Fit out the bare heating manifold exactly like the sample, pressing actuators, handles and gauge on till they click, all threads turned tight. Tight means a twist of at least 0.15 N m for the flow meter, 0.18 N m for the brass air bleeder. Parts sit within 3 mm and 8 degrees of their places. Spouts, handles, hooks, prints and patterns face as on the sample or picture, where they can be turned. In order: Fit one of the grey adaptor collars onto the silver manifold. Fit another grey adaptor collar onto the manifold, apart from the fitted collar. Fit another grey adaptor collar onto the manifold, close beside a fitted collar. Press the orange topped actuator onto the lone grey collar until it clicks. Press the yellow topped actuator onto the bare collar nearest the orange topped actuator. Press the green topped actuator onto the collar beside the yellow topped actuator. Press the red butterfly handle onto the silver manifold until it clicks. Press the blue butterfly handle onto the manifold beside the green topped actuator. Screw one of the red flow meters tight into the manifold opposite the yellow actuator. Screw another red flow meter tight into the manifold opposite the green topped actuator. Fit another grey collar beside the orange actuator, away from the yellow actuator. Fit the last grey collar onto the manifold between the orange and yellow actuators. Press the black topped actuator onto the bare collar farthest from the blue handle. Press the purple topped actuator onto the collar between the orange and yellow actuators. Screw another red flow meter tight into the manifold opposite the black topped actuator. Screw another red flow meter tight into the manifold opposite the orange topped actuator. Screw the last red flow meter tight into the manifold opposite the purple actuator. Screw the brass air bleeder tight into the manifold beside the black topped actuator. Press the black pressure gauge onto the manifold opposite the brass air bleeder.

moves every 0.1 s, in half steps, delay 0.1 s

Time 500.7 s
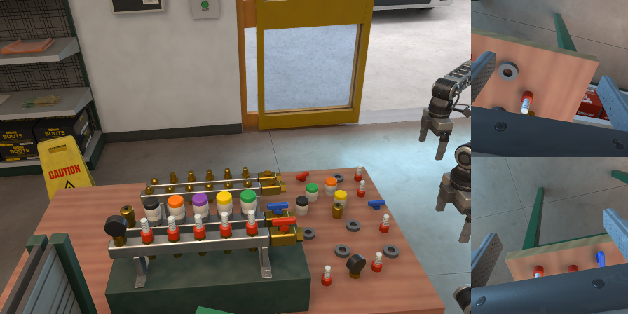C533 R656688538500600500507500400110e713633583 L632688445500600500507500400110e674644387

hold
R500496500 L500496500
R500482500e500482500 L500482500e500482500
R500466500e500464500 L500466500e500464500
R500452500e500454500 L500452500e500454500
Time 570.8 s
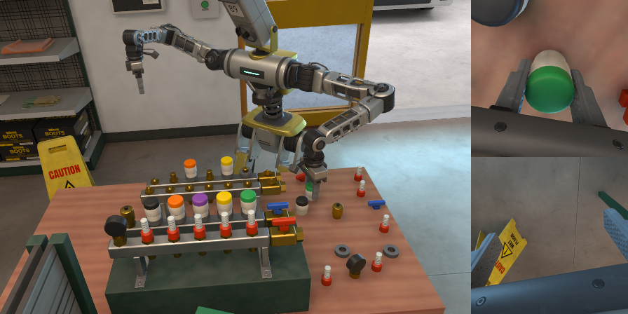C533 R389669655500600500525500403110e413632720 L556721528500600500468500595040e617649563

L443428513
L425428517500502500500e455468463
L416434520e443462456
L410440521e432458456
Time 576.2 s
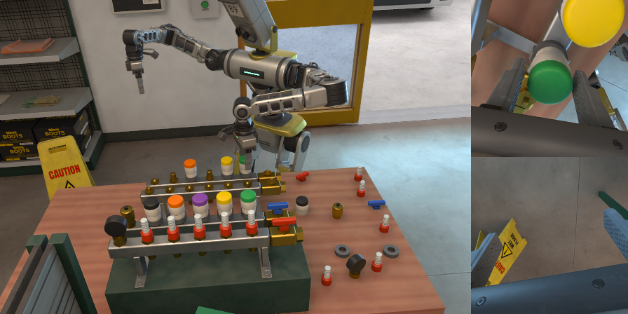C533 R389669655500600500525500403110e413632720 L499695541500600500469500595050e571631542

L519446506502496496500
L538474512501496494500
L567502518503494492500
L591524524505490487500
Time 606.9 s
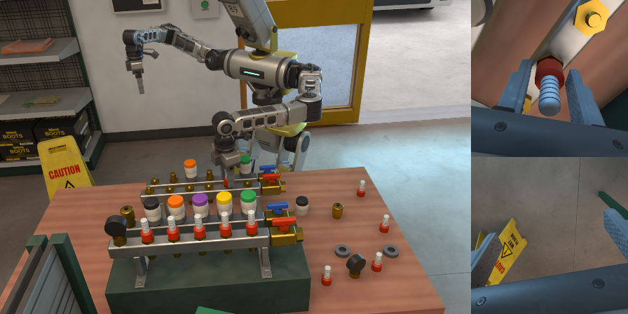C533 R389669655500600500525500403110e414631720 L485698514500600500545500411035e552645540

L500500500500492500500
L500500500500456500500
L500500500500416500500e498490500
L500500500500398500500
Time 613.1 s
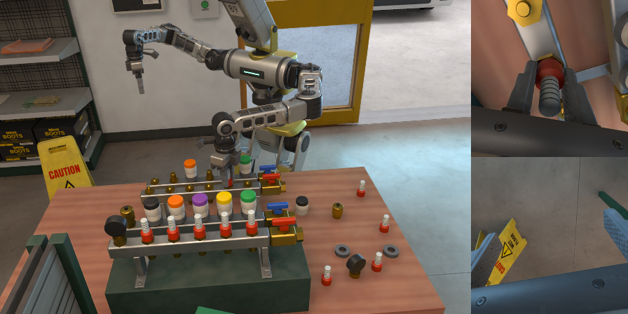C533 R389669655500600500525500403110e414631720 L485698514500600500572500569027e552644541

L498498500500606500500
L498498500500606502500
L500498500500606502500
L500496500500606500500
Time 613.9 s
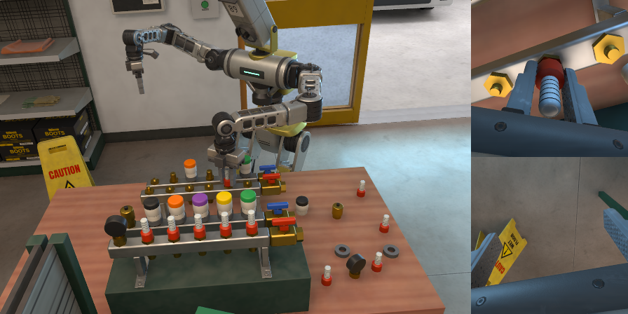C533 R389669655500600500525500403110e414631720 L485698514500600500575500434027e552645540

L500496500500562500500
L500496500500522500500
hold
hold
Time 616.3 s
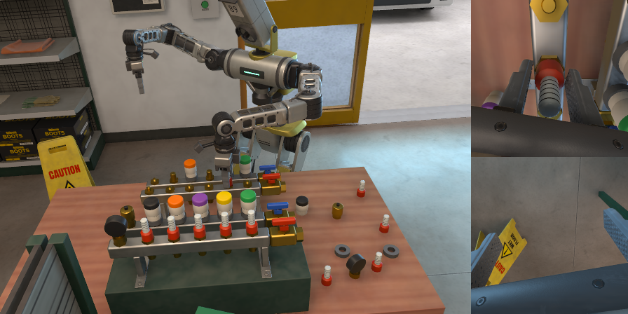C533 R389669655500600500525500403110e414631720 L485698514500600500498500600036e552643541

L500502500500394500500
L500500500500394500500
L500500500500394500500e498492500
L500500500500392500500
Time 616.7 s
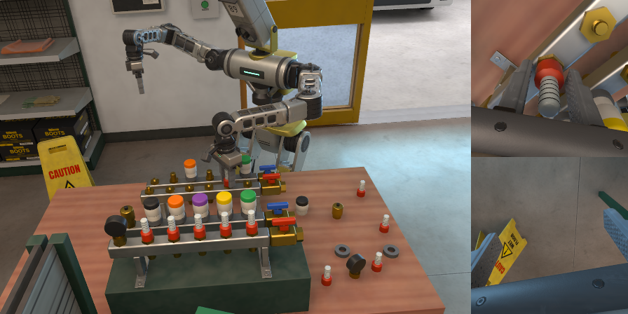C533 R389669655500600500525500403110e414631720 L485698514500600500428500569036e552642541

L500500500500392500500
L500500500500394500500
L500500500500394500500
L500500500500394500500
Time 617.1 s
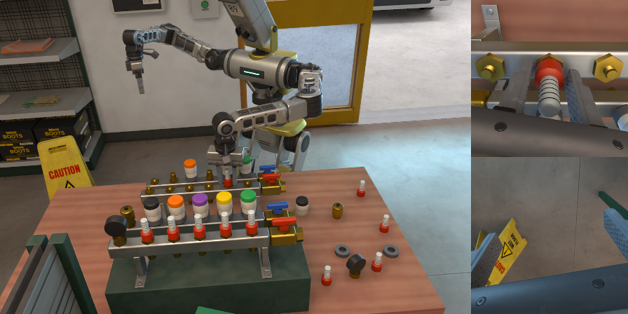C533 R389669655500600500525500403110e414631720 L485698514500600500400500497036e552642541

L500500500500394500500
L500500500500394500500e500488502
L500500500500394500500
L500500500500392500500
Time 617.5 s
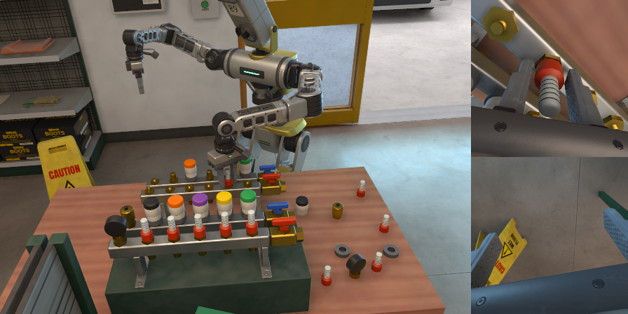C533 R389669655500600500525500403110e414631720 L485698514500600500432500427036e552640541

L500502500500392500500
L500502500500394500500
L500500500500418500500
L500500500500460500500
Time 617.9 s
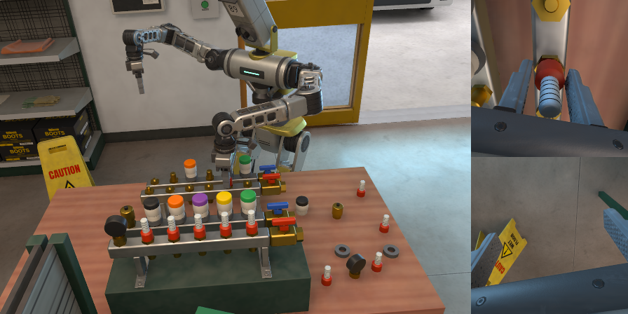C533 R389669655500600500525500403110e414631720 L485698514500600500503500400036e552639541

hold
L500500500
L500500500502500500464
hold
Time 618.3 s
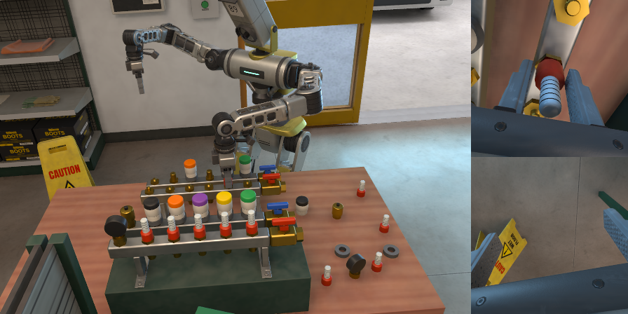C533 R389669655500600500525500403110e414631720 L485698514500600500513500401031e552640541

L500500500500500500500
hold
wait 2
L500500500500544500500
L500500500500588500500
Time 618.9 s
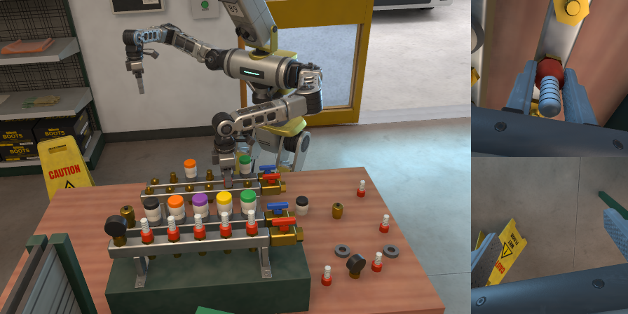C533 R389669655500600500525500403110e414631720 L485698514500600500509500400028e552640541

L500500500500606500500
L500500500500606500500
L500500500500606500500
L500500500500606500500
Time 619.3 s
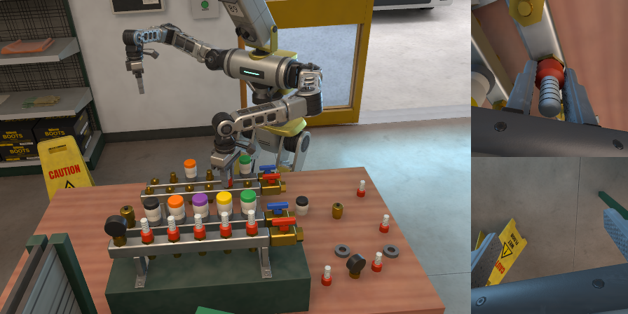C533 R389669655500600500525500403110e414631720 L485698514500600500437500422028e552641541

L500500500500606500500
L500500500500606500500
L500500500500608500500
L500498500500608500500
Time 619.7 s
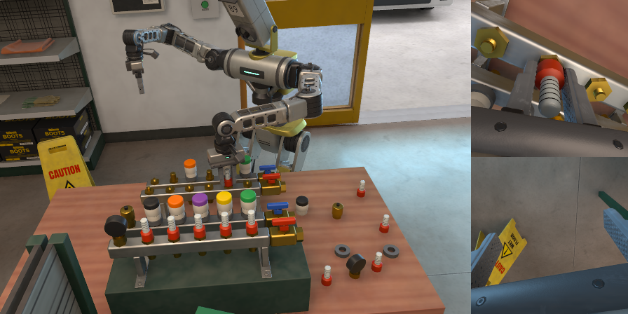C533 R389669655500600500525500403110e414631720 L485698514500600500400500490028e552642541

L500498500500606500500
L500498500500606500500e498496500
L500498500500606500500
L500498500500606500500
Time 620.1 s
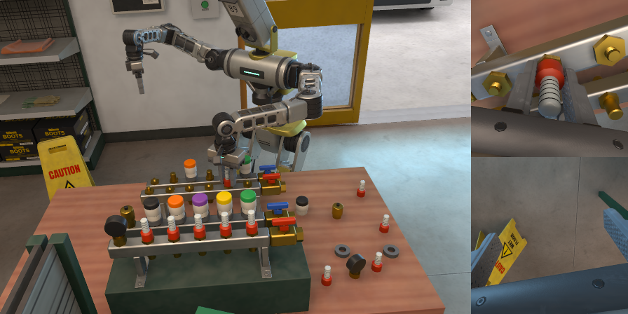C533 R389669655500600500525500403110e414631720 L485698514500600500423500564028e552642541

L500498500500606500500
L498498500500608500500
L498498500500608500500
L498498500500606500500
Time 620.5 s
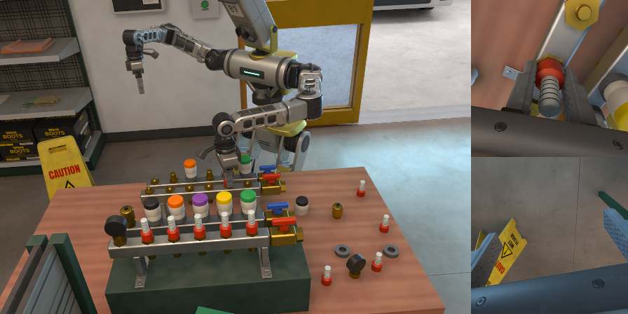C533 R389669655500600500525500403110e414631720 L485699514500600500492500600028e552643541

L498498500500606500500
L498498500500606500500
L498498500500606500500
L498498500500608500500
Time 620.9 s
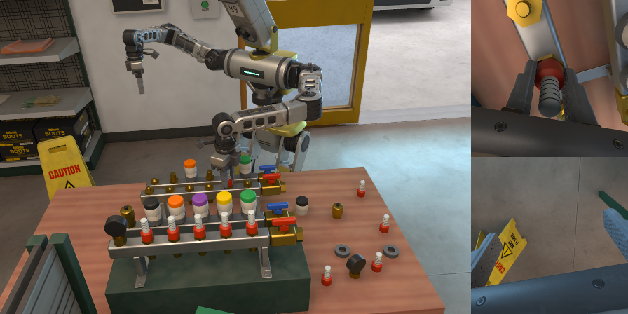C533 R389669655500600500525500403110e414631720 L485699514500600500565500576028e552644541

L498498500500608500500
L500498500500606500500e500496500
L500498500500606500500
L500496502500606500500
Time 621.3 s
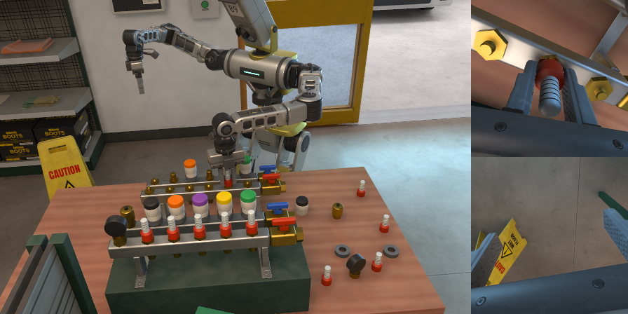C533 R389669655500600500525500403110e414631720 L485699514500600500600500497028e552644540

L500496502500606500500
L500496502500608500500
L500496500500608500500
L500496500500600500500
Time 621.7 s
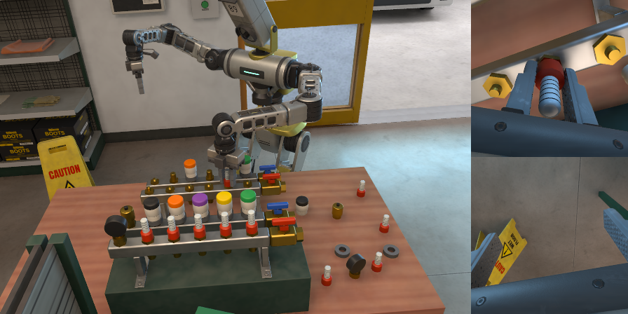C533 R389669654500600500525500403110e414631720 L485699514500600500575500434028e552645540

L500496500500562500500
L500496500500522500500
hold
hold
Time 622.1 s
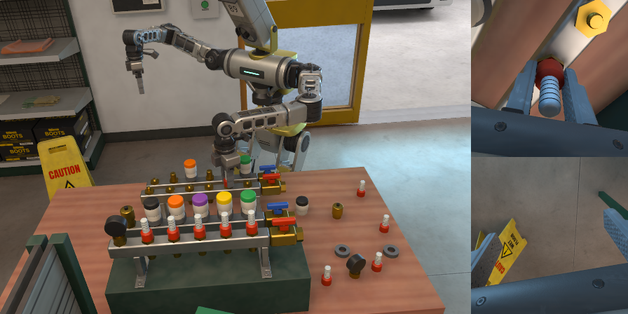C533 R389669654500600500525500403110e414631720 L485699514500600500545500411028e552645540

hold
hold
L500492500
hold
hold
L500492500500500500510
L500492500500500500508
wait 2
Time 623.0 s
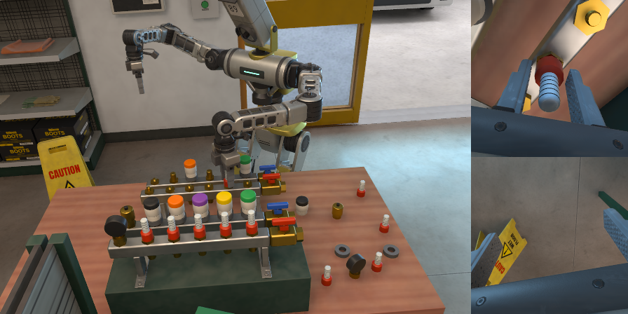C533 R389669655500600500525500403110e414631720 L485697514500600500546500411036e552645540

L502504502500476500500
L502502502500432500500
L500502500500400500500
L500502500500390500500e498492500
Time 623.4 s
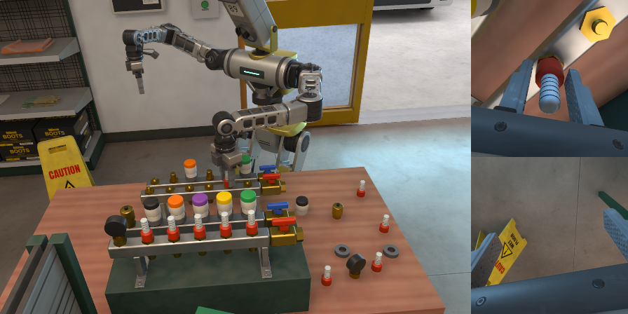C533 R389669655500600500525500403110e414631720 L485698514500600500572500430036e552645540

L500502500500388500500
L500500500500388500500
L500500500500388500500
L500500500500388500500
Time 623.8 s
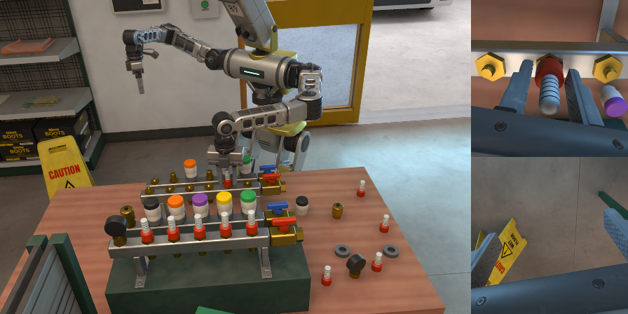C533 R389669655500600500525500403110e414631720 L485698514500600500600500506036e552644541

L500500500500388502500
L500500500500388502500
L500500500500388500500
L500500500500388500500
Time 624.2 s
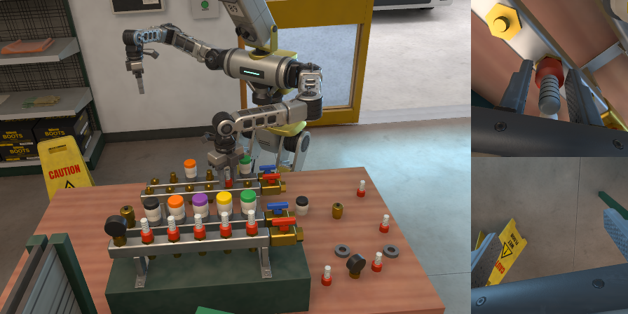C533 R389669655500600500525500403110e414631720 L485698514500600500554500584036e552644540

L500500500500390500500e498492500
L500500500500390500500
L500500500500388500500
L500500500500388500500
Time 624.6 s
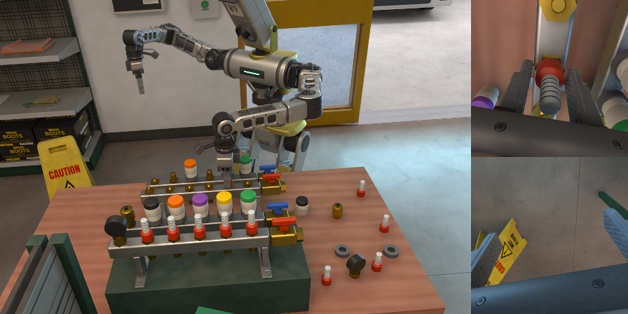C533 R389669655500600500525500403110e414631720 L485698514500600500485500599036e552643541

L500500500500388500500
L500500500500388500500
L500500500500388500500
L500500500500388500500
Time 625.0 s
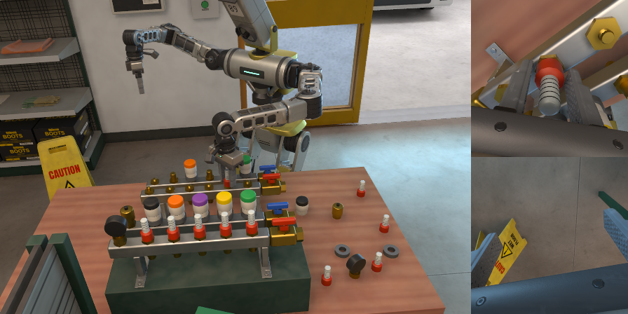C533 R389669655500600500525500403110e414631720 L485698514500600500417500556036e552643541

L500500500500414500500e502490502
L500500500500458500500
L500500500500488500500
hold
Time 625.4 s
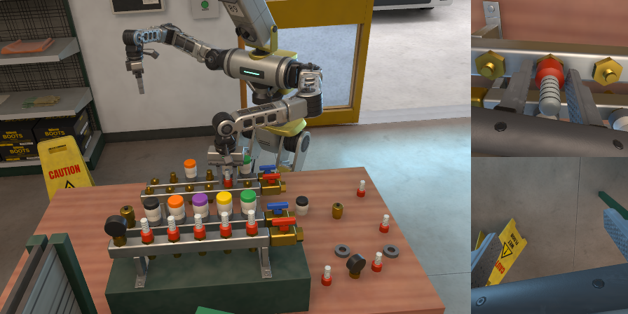C533 R389669655500600500525500403110e414631720 L485698514500600500400500509036e552641541

L500502500500500500464
hold
hold
hold
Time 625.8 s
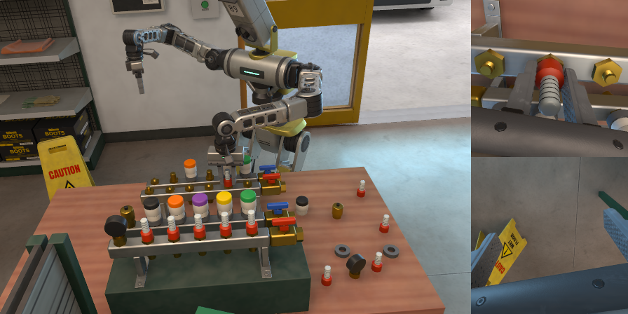C533 R389669655500600500525500403110e414631720 L485698514500600500400500509027e552641541

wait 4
L500504502
hold
hold
L498504502500548500500
L498504502500594500500
L500504502500612500500
L500504502500612500500
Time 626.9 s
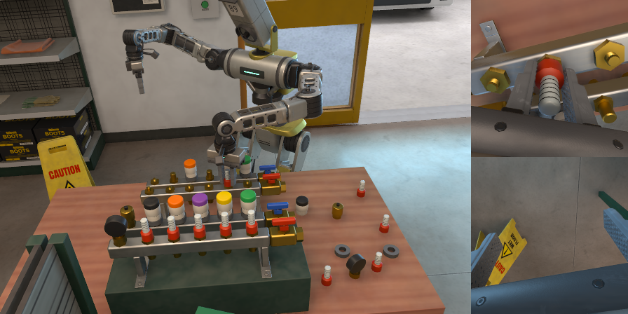C533 R389669655500600500525500403110e414631720 L485698514500600500417500556029e552642541

L498504500500618500500
L498502500500620500500
L498502500500622500500
L498502500500622500500
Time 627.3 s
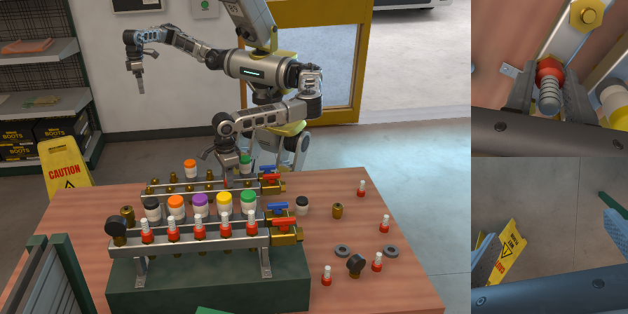C533 R389669655500600500525500403110e414631720 L485698514500600500485500599029e552643541

L500502502500620500500
L500500502500620500500
L500500500500620500500
L498500502500622500500
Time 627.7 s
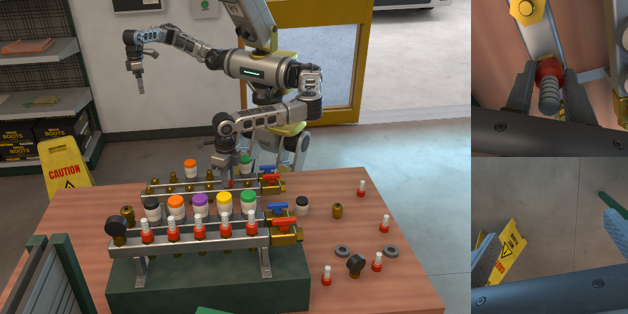C533 R389669655500600500525500403110e414631720 L485698514500600500563500578029e552644540

L500500500500620500500
L500500500500620500500e500498500
L500500500500620500500
L500498500500620500500
